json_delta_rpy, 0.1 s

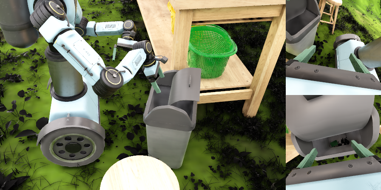R 472 -183 515, 41 -11 -90, -34 -94 -4, 110. L 318 59 500, -24 -80 -55, -97 16 19, 110. Camera 222 -1238 1360, 12 75 -65, 99 -15 1

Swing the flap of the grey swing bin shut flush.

{"right": {"position": {"x": -0.6, "y": 0.4, "z": 11.3}, "rotation": {"roll": -0.9, "pitch": -0.4, "yaw": 0.0}}}
